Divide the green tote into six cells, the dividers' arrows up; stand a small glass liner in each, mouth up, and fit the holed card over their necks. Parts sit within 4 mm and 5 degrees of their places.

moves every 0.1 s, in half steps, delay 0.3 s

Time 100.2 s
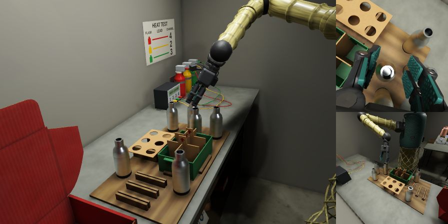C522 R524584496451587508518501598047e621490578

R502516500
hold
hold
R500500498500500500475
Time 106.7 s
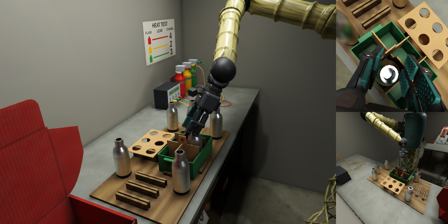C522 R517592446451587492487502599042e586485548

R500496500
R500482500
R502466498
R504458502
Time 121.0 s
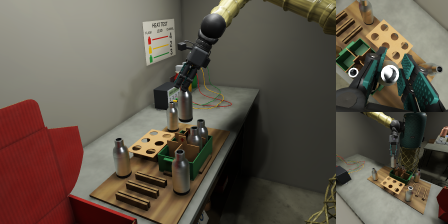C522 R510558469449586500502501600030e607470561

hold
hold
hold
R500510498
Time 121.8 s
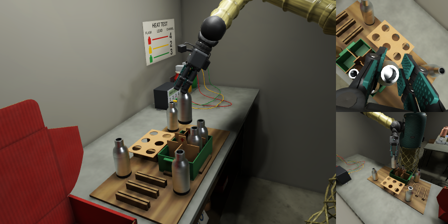C522 R510560469448586500501501600030e606471560

R500540500
R502554498
R502566498
R500572498
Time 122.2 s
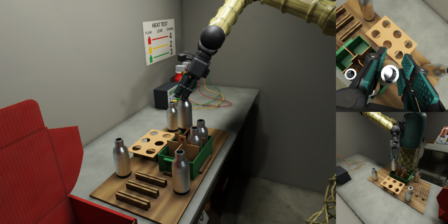C522 R510569469449586500501501600030e603474560

R500572500
R502558500
R502540498
R500522498
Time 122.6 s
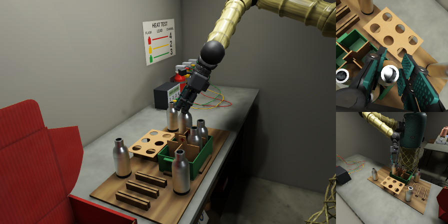C522 R510584468449586500501501600030e598481558

R502514498
hold
hold
hold
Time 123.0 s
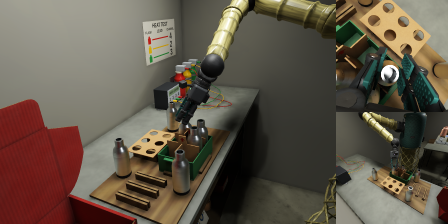C522 R510592468449586500501501600030e596485558

R498502500500500500512
hold
R500502500
hold
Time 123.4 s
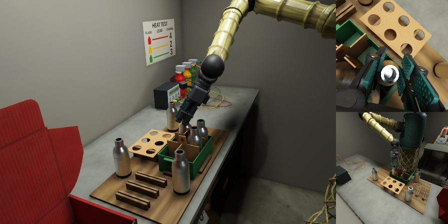C522 R510592468449586500501501600030e596485558

hold
hold
R500478498e509498509
R500458500e515484507
R500454506e519480510
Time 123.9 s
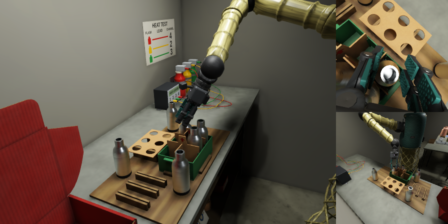C522 R510592469449586500501501600042e596485558

R497462516500502500506e521484512
R486470545500506500500
R478478576500510500510
R476484594500514502500
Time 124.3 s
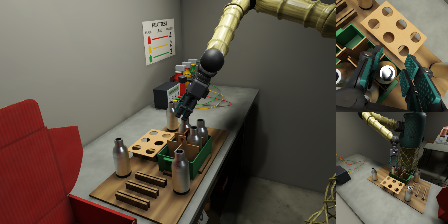C522 R510584470449586500501501600042e600482560

R476488602500518502500
R474492604502520502500
R472494604502520502500
R474498604502518502500
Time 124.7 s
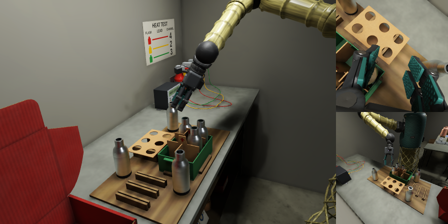C522 R506580487448585504510501599055e609482568

R476502598502516502500
R482508575502512502500
R488514545e511518513
R494510520
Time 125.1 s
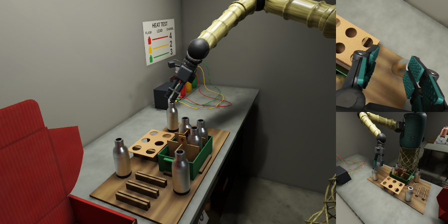C522 R500579511448585512524501597055e617485574

hold
hold
R500498498
R500502498500500500492
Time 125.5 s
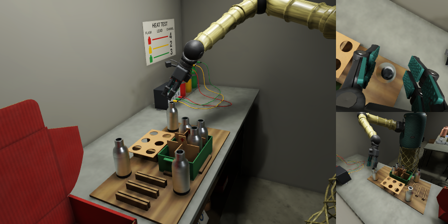C522 R497582520448585514527501596055e618488576

R500518498
R500536498500500500491
R500544500
R500544500
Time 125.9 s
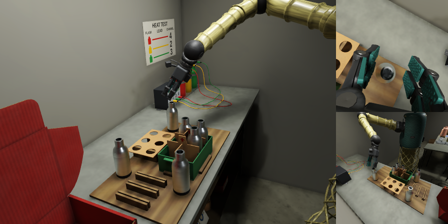C522 R498582520448584514528501596051e618488575

R502530498
R502516498
hold
R500500498
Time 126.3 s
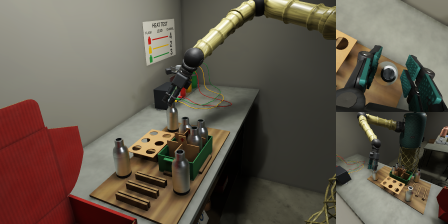C522 R497592520448585514528501596046e615491575

R500498498500500500475
hold
hold
hold
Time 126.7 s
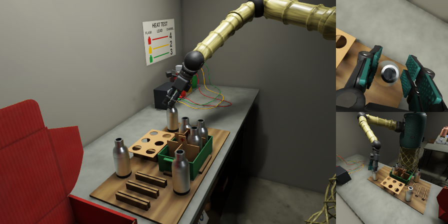C522 R498593520448584514528501596046e615491575

hold
hold
R500482496
R501464490
R502442474500498500500
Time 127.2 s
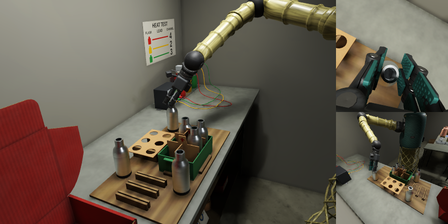C522 R498593520448585514528501596030e615491575

R503426456500494500500
R505416442500490500500
R507416436500488500500
R505416434500486500500
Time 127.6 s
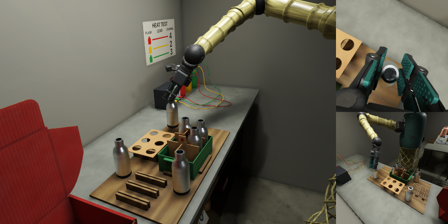C522 R498581515448584513525501597030e616486574

R505420434500486500500e497466484
R506426428500486500500e491468481
R506432424500486500500e488466477
R506444426500486500500
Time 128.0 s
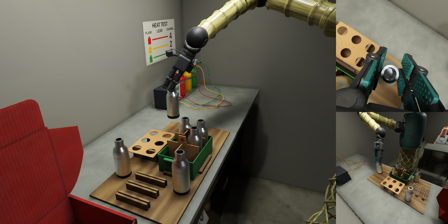C522 R499563501447584508516501599030e616478571

R506460426500488500500
R506474424500488500500
R506486420500488500500
R507496410500486500500
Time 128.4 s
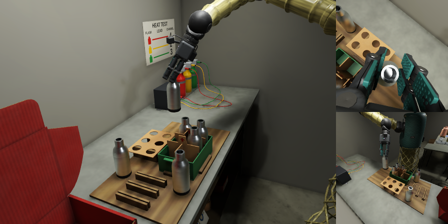C522 R500551484446584502506501600030e613471565

R508504402500486500500
R507518408500490500500
R508530426498494500500
R505538456498496500500e468514479
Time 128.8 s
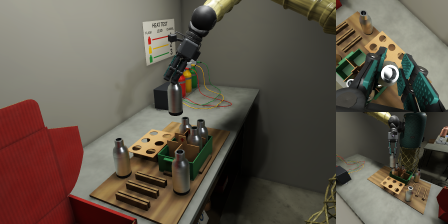C522 R502550465446584497496500600030e604466556

R501536482e479520492
R500522496
hold
hold
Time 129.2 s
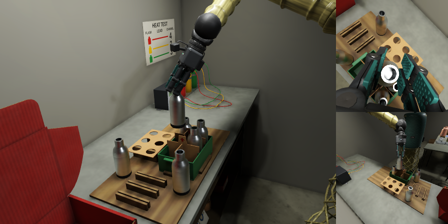C522 R503557454447584495493501600030e597467550

hold
R500500500
hold
R500500500
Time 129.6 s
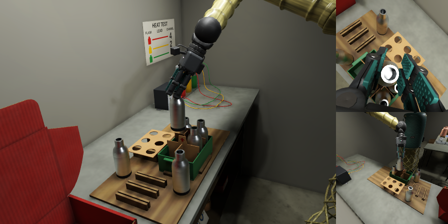C522 R503558454446584495493501600030e596468550

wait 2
R500510500
R498522498
R498532498
R500538498
